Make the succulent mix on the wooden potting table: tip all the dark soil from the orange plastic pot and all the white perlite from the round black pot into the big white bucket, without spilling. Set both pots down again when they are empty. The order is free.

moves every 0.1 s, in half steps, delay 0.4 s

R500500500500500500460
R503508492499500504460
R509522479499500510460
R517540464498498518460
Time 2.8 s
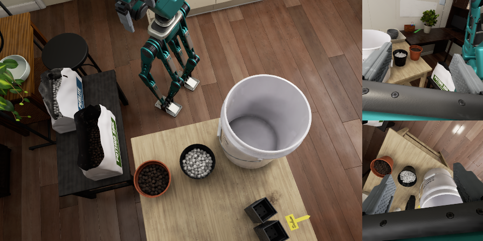C568 R459651392500600500554500584094e464632456 L525659493463507407407503537094e572722559

R521554450495498526460
R518564440494496529460e548524474
R515572435494494533466e548528470
R509578435493494535500e552534471
R506578438493492535500e554540471
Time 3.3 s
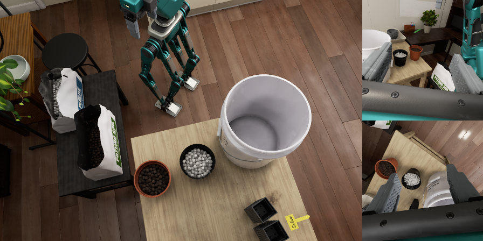C568 R462657386490600498553507585070e468633454 L525659493463507407407503537094e572722559

R500576439496490534500e550540470
R494576441496488534500e546542470
R490576442496486534500e544546472
R487574444496484532500e540548473
R485572444496482532500e538548473
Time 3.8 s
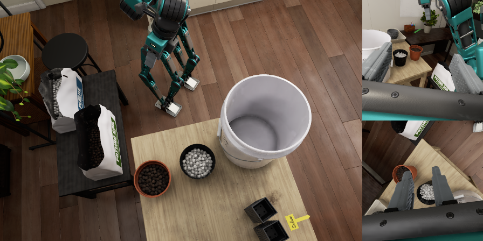C568 R464678369459591492542527587031e482642446 L525659493463507407407503537094e572722559

R481572445496482532500e536550472
R477572446496480530500e532554474
R475570446496480530500e528556473
R475566448496478528500
R473566448499476526500
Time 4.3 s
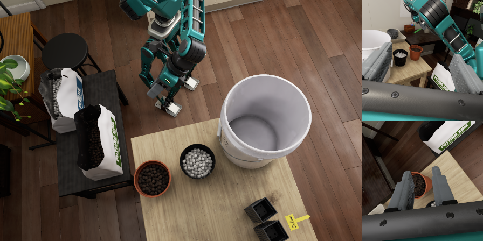C568 R461698353435574481519540590031e494655438 L525659493463507407407503537094e572722559

R471564448499474526500
R469564447499474526500
R469562447499472524500
R466562449499470520500
R466562451499470520500e504560472
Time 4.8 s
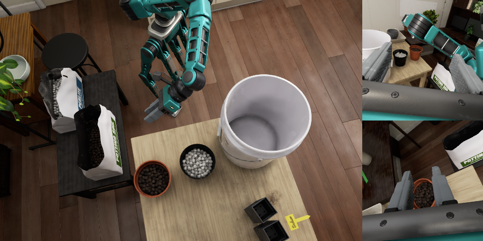C568 R454717338423554465489543590031e502670430 L525659493463507407407503537094e572722559

R466560451502470518500e500562472
R466558451502468514500e496566471
R466554453500466514500e493568475
R465550457502464512500e491566475
R465546461505464509500
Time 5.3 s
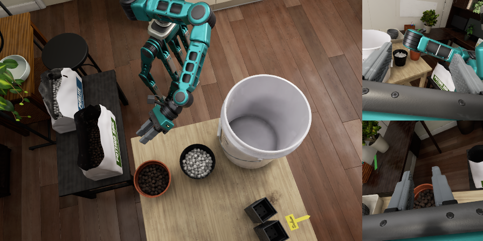C568 R445735324426537444456537582031e505688422 L525659493463507407407503537094e572722559

R469540464503464506500
R472536466505464507500
R476532471507464505500
R479526475510466503500
R484520482512466504500
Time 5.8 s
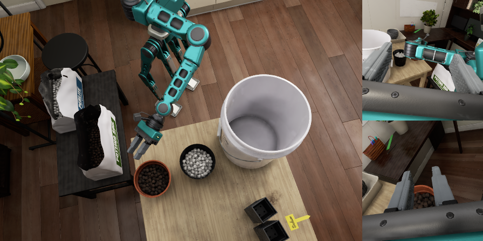C568 R435749312444532423428528564031e502706414 L525659493463507407407503537094e572722559

R492516487514466504500
R497514492516466502500
R502514498518468502500
R509512505520472503500
R515512510524472503500
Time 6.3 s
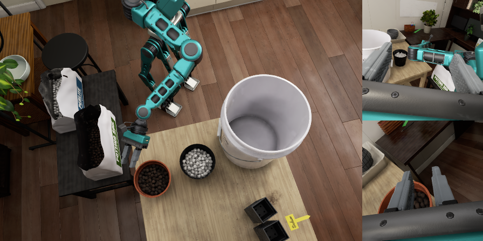C568 R429756305470537412410520539031e495717407 L525659493463507407407503537094e572722559

R516514514524476503500
R516514516522480505500
R514512516520486505500
R512510514514490502500e500496500
R507506507508494501500
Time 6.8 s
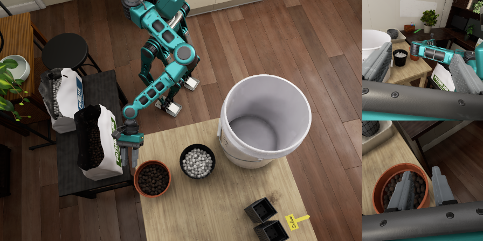C568 R431760306493553416402512515031e489714400 L525659493463507407407503537094e572722559

hold
R500500500
hold
R500500500500500500489
R498514488502494500500
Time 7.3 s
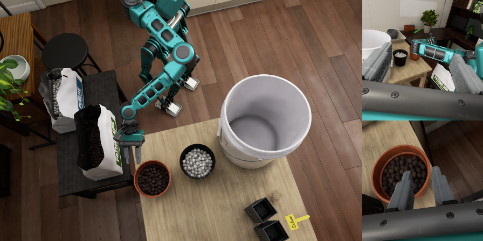C568 R434763309500564423400508506031e488712399 L525659493463507407407503537094e572722559

R492534471502486500500
R490558454502484500500
R495574443502488500500
R497570443500492500500
R496556453
R497538465
R501524476
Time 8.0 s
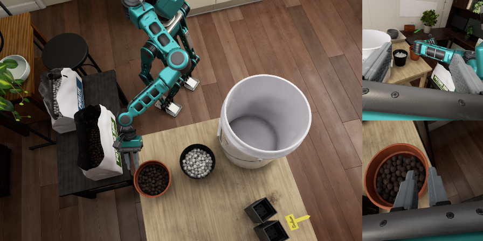C568 R433770303506565424400507498020e481716394 L525659493463507407407503537094e572722559

R502514486
hold
hold
R500500500500500500479
hold
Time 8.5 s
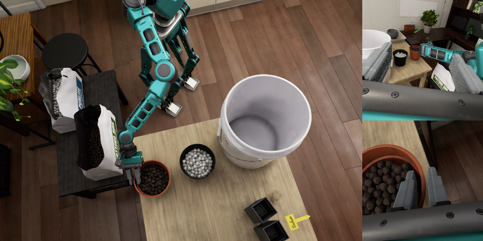C568 R432783292509565425400508495020e469724389 L525659493463507407407503537094e572722559

hold
hold
hold
hold
hold
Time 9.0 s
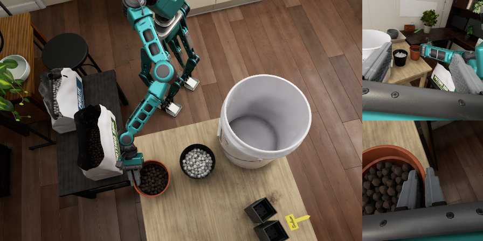C568 R432784291509565425400507495011e468725389 L525659493463507407407503537094e572722559

R498490500
R500474500
R504448499
R508426501500498498500
R514408500500496498500
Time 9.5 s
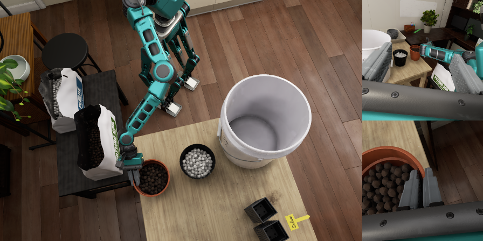C568 R432784291509565425400507495009e468725389 L525659493463507407407503537094e572722559

R522396501500492498500
R528392502500492498500
R532394504498492498500
R539396507498490498500
R543400510500490498500
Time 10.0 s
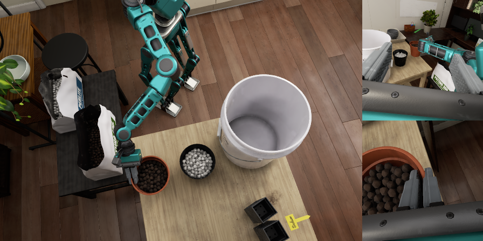C568 R434766291510566425401507492009e472716389 L525659493463507407407503537094e572722559

R551402513500490498500
R555404513500490500500
R556406516500490500500
R558408518500490498500
R562410520498492498500
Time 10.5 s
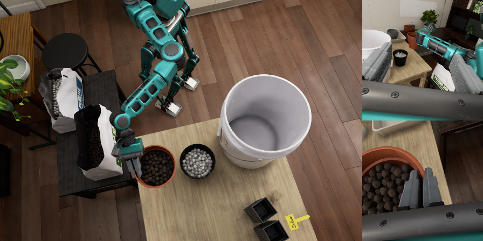C568 R444738293517565426402507484009e479700391 L525659493463507407407503537094e572722559

R566414521498490500500
R570416521500490500500
R570418521500490500500
R573420524500488502500
R577426524499486504500
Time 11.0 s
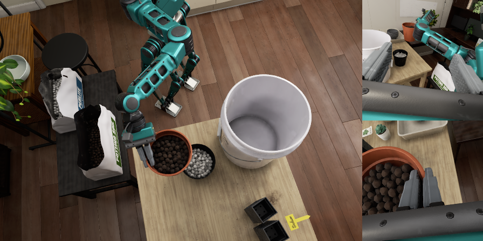C568 R461713298523565428403507475009e486688398 L525659493463507407407503537094e572722559

R584432523497486508500
R588438524494486513500
R587448528491486521500
R581458527488486527500
R566468523489490525500
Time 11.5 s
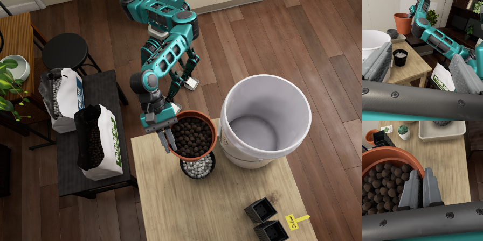C568 R481691304529566431407503464009e491679406 L525659493463507407407503537094e572722559

R544476516491496519500
R523486509495498509500
hold
hold
hold
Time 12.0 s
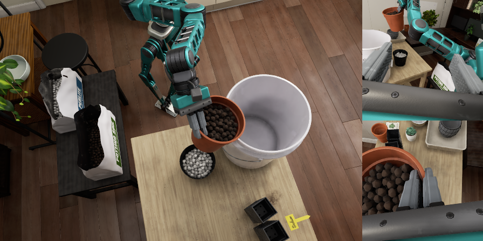C568 R502680310522565428413479455009e497679414 L525659493463507407407503537094e572722559

hold
R515490508497498508500
R532482516492498517500
R547476522486498526500
R553474525484498530500
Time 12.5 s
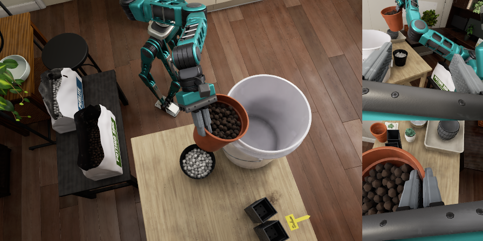C568 R504679311521565427414476455009e498680415 L525659493463507407407503537094e572722559

R555474525484498532500
R551474525483498534500
R547478524484498532500e513510520
R547480522484496532500e512508520
R545482522483496534500
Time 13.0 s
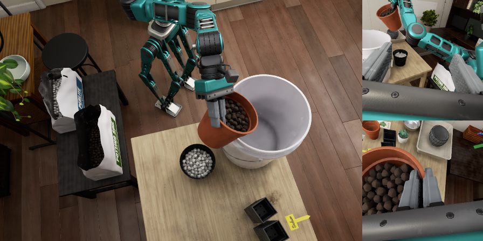C568 R515674316509560420423454457009e502682419 L525659493463507407407503537094e572722559

R542484522481498534500
R542488520482498532500
R540490519484498532500
R540492521483498534500
R540494521481498534500
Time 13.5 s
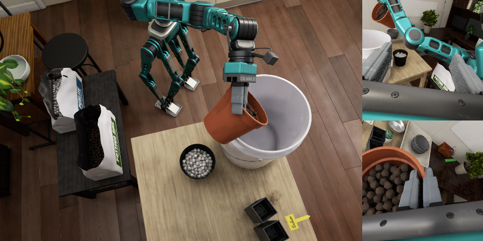C568 R528668322493546412444425465009e505686424 L525659493463507407407503537094e572722559

R540496521481498534500
R540498519481498534500
R540500521481498534500
R540502521479498534500
R541506524479498534500
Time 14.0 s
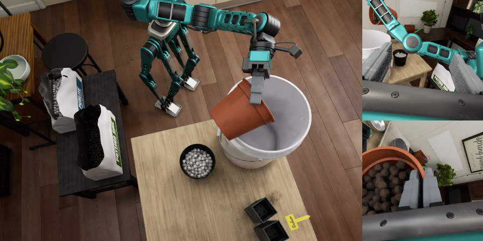C568 R539667327483527405471407479009e507692426 L525659493463507407407503537094e572722559

R541508524481498534500
R541508524481498534500
R541512524481498534500
R541516526479498534500
R539516525479498534500
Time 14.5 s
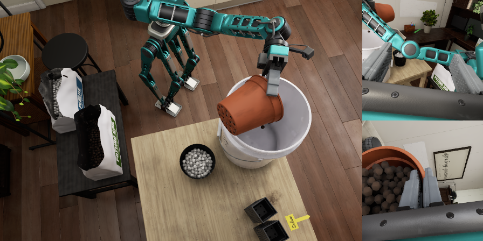C568 R550668333480503402503400496009e509698427 L525659493463507407407503537094e572722559

R539518523479498536500
R539522523479498536500
R537526523481498534500
R535526523481498534500
R533528523480498532500
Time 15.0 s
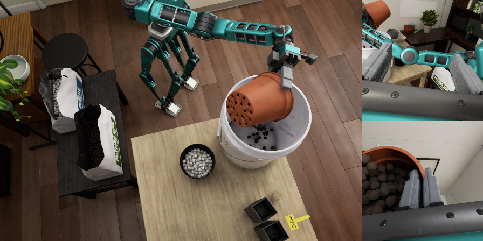C568 R561672340484480403533407514009e509705428 L525659493463507407407503537094e572722559

R532530520480496532500
R526528516484498526500
R517522512487498520500
R509512507
R502504502497500504500
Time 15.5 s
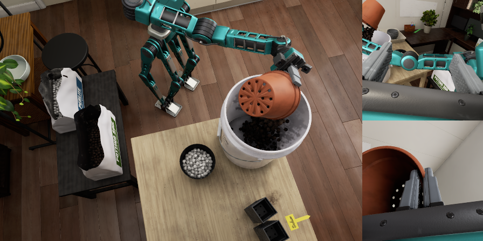C568 R571679347496458409560426531009e509714428 L525659493463507407407503537094e572722559

hold
R500500498
hold
hold
hold
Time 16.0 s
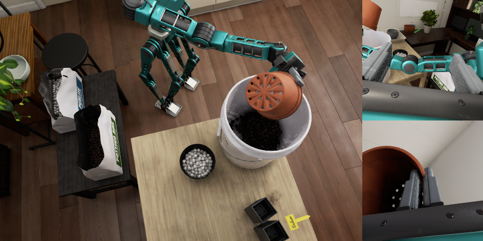C568 R575683349503451413568437537009e507720428 L525659493463507407407503537094e572722559

hold
R491492495505500491500e507490509
R481482487511502481500e505478509
R470476482515502476500
R457476472520502470500
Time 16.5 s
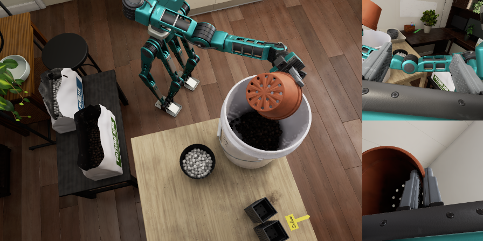C568 R575683349503451413568437537009e507720428 L525659493463507407407503537094e572722559

R448478467520504468500
R440482464518504468500
R435488461518504468500
R429492458519506466500
R423496455519506466500
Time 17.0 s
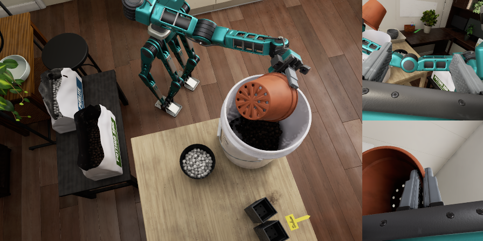C568 R567678343492464407553420527009e509716430 L525659493463507407407503537094e572722559

R417500455518506468500e502496502
R411506454518506468500
R410510452516508468500
R406516451516508468500
R404520451516508468500
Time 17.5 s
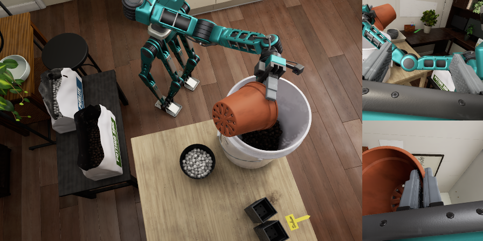C568 R547676332480486403526404509009e509715429 L525659493463507407407503537094e572722559

R403524453517508466500
R403528455514508468500e496484481
R403532455512510469500e494484481
R403536457512510467500
R404540461512510467500
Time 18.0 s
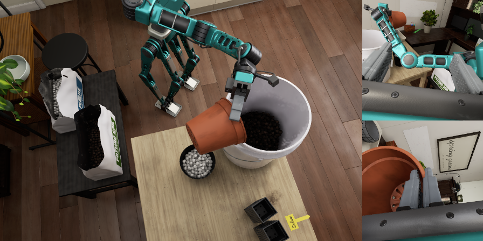C568 R522680319473509404495400492009e508714427 L525659493463507407407503537094e572722559

R406546463512510469500
R408552466512512469500
R409554468510512467500
R411560472508514467500
R413564474508514467500
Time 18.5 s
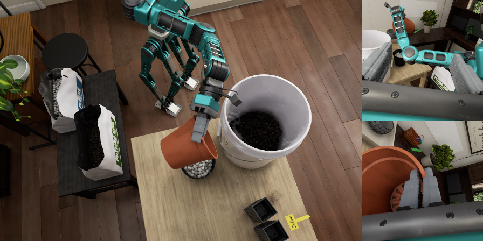C568 R495690307470530409463409482009e506711421 L525659493463507407407503537094e572722559

R414568477508514467500e478494469
R418572479508514467500e476494469
R423574484506516467500e474502468
R425578486504516466500e472508468
R429582487504514466500e468508466
